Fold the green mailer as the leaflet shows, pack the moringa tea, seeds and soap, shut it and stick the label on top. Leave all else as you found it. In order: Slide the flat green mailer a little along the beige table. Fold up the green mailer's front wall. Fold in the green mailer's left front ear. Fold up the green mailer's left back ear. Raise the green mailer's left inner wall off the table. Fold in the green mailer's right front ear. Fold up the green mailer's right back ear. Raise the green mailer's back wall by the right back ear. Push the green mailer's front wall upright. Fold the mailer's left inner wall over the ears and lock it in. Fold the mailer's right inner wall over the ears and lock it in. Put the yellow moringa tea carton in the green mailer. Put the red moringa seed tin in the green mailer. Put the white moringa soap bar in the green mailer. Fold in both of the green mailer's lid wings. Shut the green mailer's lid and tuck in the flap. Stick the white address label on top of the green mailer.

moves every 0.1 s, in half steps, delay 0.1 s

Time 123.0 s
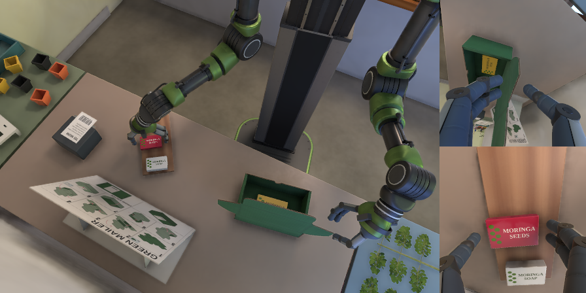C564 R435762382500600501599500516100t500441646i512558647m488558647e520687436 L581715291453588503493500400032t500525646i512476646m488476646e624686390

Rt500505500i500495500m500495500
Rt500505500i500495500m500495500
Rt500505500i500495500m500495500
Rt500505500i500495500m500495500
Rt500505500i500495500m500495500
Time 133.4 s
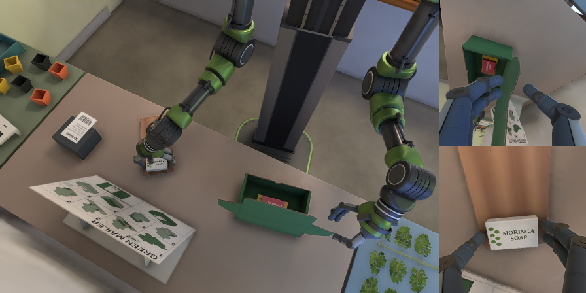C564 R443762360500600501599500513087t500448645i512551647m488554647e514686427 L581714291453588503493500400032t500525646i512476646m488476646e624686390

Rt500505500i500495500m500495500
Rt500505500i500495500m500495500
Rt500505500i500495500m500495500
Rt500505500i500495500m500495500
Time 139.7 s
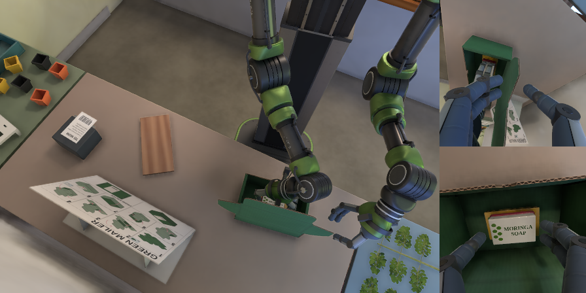C564 R547751320500600501596500471084t500449645i512550647m488550647e536675393 L582715291453588503493500400032t500525646i512476646m488476646e624686390

R503410520491490495500
R502426520489488494500
R502452513
hold
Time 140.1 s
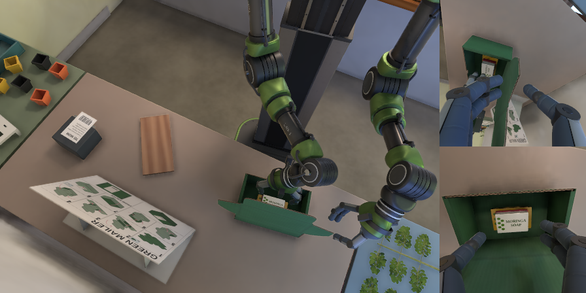C564 R547738322503600496597497476084t500449645i512550647m488550647e534679401 L582715291453588503493500400032t500525646i512476646m488476646e624686390

hold
hold
hold
hold
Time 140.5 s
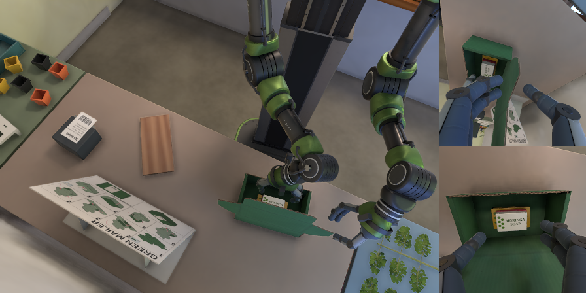C564 R547736322503600495597496477084t500449645i512550647m488550647e533680402 L582715291453588503493500400032t500525646i512476646m488476646e624686390

hold
R497498503
hold
R497498503
hold
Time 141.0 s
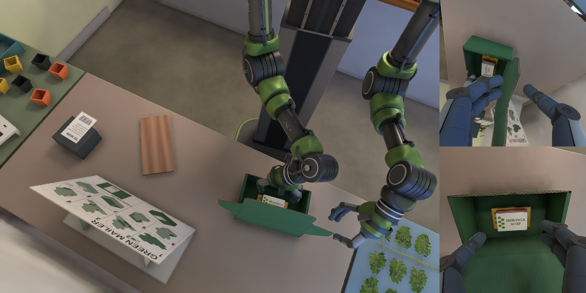C564 R547736322503600495597496477084t500449645i512550647m488550647e533680402 L582715291453588503493500400032t500525646i512476646m488476646e624686390

hold
R478488507494486498500t500505500i500496500m500496500 L509498499500502500500
R457478513489470496500t500513500i500488500m500488500 L517498495
R441470517485460495500t500513500i500488500 L514498496500502500500
R436466520485458495500t500512500i500488500m500488500 L509498499
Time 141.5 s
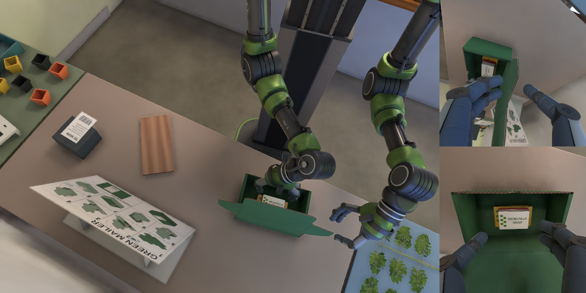C564 R545735323504600493598495483074t500454645i512546647m488546647e531681406 L583715291453588503493500400032t500525646i512476646m488476646e624686390

R433466521485456495500t500512500i500488500m500488500
R434466519485456495500t500512500i500488500m500488500
R435466517484456497500t500503500i500497500m500496500
R435464517482456496500t500508498i500493498m500493498
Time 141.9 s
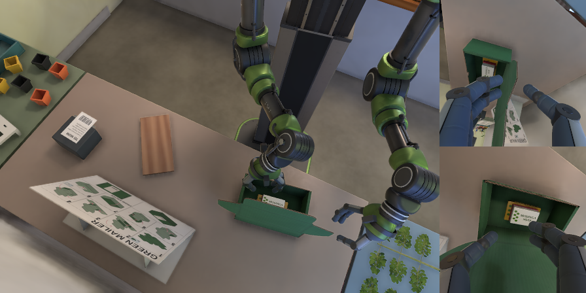C564 R534729326511599487599491509044t500470645i512531647m488531647e525685418 L584715290453588503492500400032t500525646i512476646m488476646e624686389

R435464517482456496500t500503500i500496500m500496500
R436466518483458494500t500507498i500494499m500494499
R436466518483458494500t500518494i500486496m500486496
R435466517484458497500t500502500i500498500m500498500
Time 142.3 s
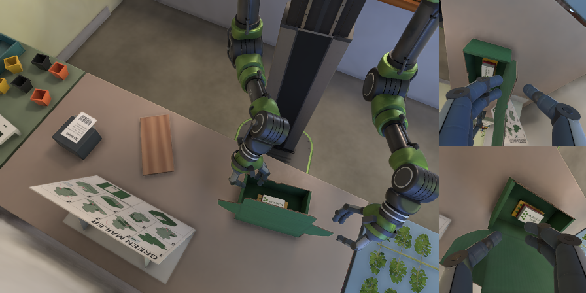C564 R523724328518597481593490534032t500476645i512525646m488525646e522686429 L584715290453588503492500400032t500525646i512476646m488476646e624686389

R434466513484456497500t500494503i500503502m500503502
R435468505484456497500
R436472488483456494500i500503501m500503501
R440478472483458494500
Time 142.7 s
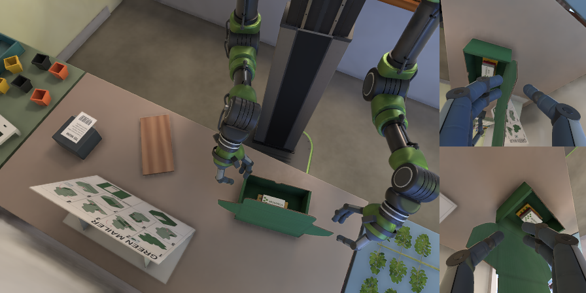C564 R513718330526594478581491557029t500477645i512523647m488523647e521687435 L584714290453588503492500400032t500525646i512476646m488476646e624686389

R445484457482458496500
R452490449482456496500
R456494444482456496500
R460494446484458497500
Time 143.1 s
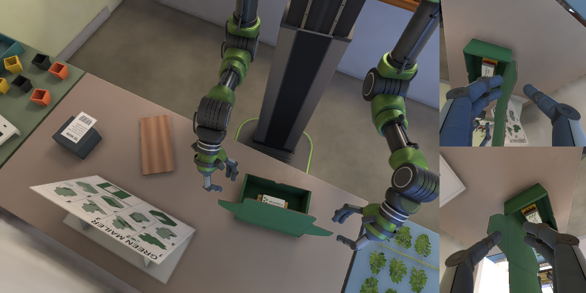C564 R504715323534591477564495576032t500475646i512524647m488524647e519687430 L584715290453588503492500400032t500525646i512476646m488476646e624686389

R471494462488472498500
R484494480
hold
R501498503498498499500
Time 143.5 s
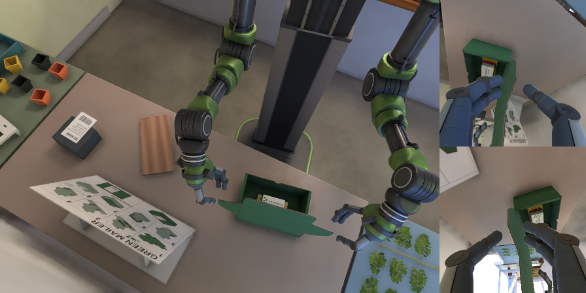C564 R498715316540589478549500587032t500475646i512524647m488524647e515686422 L584715290453588503492500400032t500525646i512476646m488476646e624686389

hold
R501500503
hold
R505510498t500506500i500495500m500495500 L493510502t500494500i500505500m500505500
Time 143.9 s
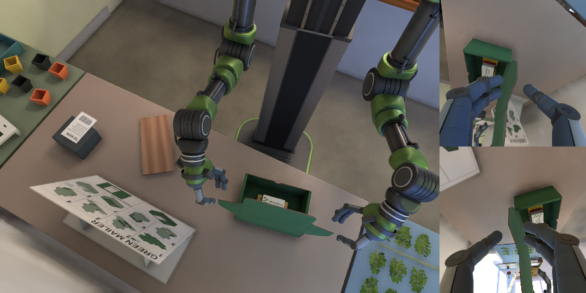C564 R498714316541589477548500588032t500475646i512524647m488524647e515686422 L584714290453588503492500400032t500525646i512476646m488476646e624686389

R515530495 L482530502
R525550490t500506500i500495500m500495500 L473550505t500494500i500505500m500505500
R530562487t500506500i500495500m500495500 L468560506t500494500i500505500m500505500
R525552488t500506500i500495500m500495500 L473554505t500494500i500505500m500505500
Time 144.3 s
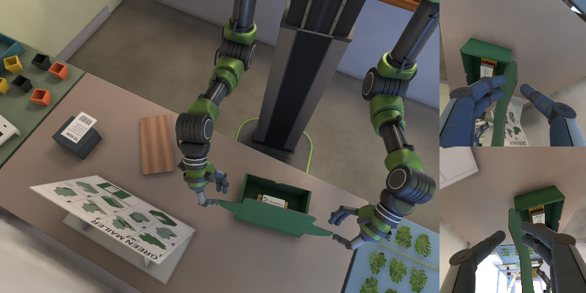C564 R500719315541589478548500588022t500481646i512520647m488520647e516686422 L582719290453588503492500400022t500519646i512481646m488480646e624686390

R517532493t500506500i500495500m500495500 L482534504t500494500i500505500m500505500
Rt500506500i500495500m500494500 L492514504t500494500i500505500m500505500
Rt500506500i500495500m500494500 Lt500494500i500505500m500505500
Rt500506500i500495500m500494500 Lt500494499i500505500m500505500
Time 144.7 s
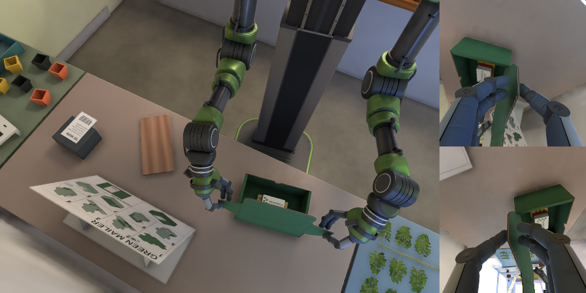C564 R503725313541589478548500588009t500488646i512514647m488514647e516686423 L578726291453588503492500400009t500512646i512486647m488486647e623686390

Rt500505500i500495500m500494500 Lt500495499i500505500m500505500
Rt500500499i500495499m500499499 Lt500499500i500505500m500501500
Rt500500499i500494500 Li500505500
Rt500514493i500492496m500488495 Lt500488494i500508496m500510496
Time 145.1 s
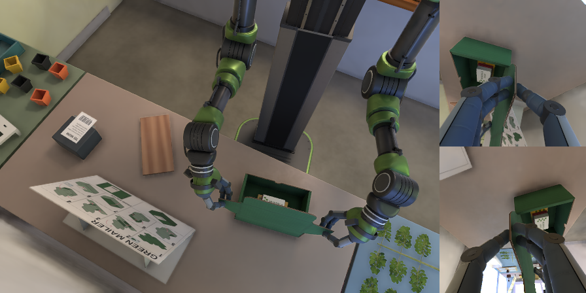C564 R503725313541589477548500588001t500491646i512508647m488511648e516686423 L578726291453588503492500400001t500509646i512492647m488489647e623686391

Rt500526486i500484492m500479491 Lt500476486i500516491m500520491
Rt500533478i500478486m500473486 Lt500468478i500522486m500526486
R499498502i500477486 Lt500470479
Rt500530479 Lt500471480i500522487
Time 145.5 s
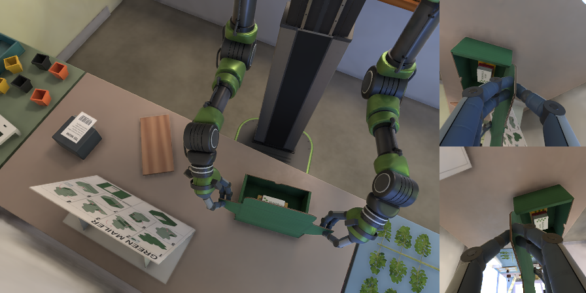C564 R504726313541589478548500588000t500494645i512506646m488509647e516686423 L578726291453588504492500400000t500506645i512494646m488491646e623686391

Rt500530480
R499498504500504500500 L501498503500498500500
R503498510500516500500 L503498510500484500500
R507498517500532500500 L504498518500470500500
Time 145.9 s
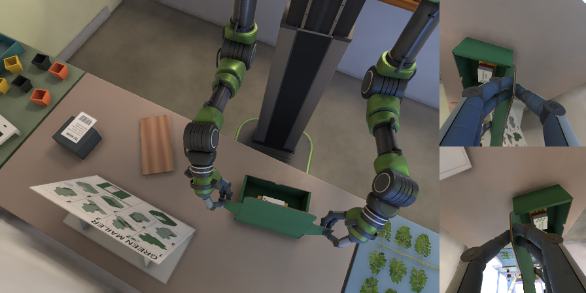C564 R504725313541588477549500587000t500494645i512506646m488509647e516686423 L578726291453588503493500400000t500506644i512494646m488491646e623686391

R508498524500542500500 L506498525498458499500
R512498527500548500500 L505496529498452499500
R514498526499550502500 L503496529498450499500
R515498524499550502500 L499498527500448500500
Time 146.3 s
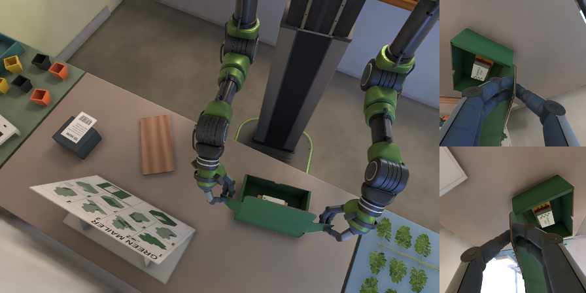C564 R505726316535588469568499574000t500494645i512506646m488509647e519686429 L579726294454588493516500401000t500506644i512494646m488491646e625687398

R520500522500550500500 L496498528500450500500
R522498521500550500500 L494498530500450500500
R525500519501548498500 L491498531500452500500
R527498520501546496500 L488498530501454503500
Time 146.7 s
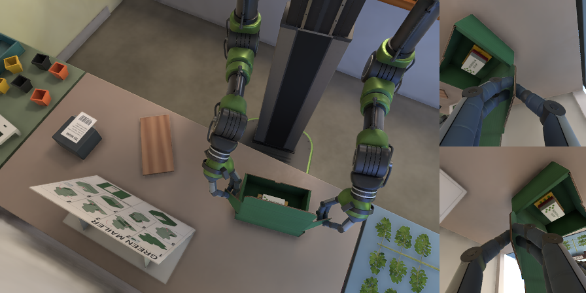C564 R508726319524589461586500552000t500494645i512506646m488509647e521687435 L578726299458589480543500410000t500506644i512494646m488491646e627687404

R526498516503544492500 L486498529505456504500
R527498514503540491500 L483498526508460507500
R529498508505538487500 L481498523511462510500
R530498506503536484500 L480498521511464512500
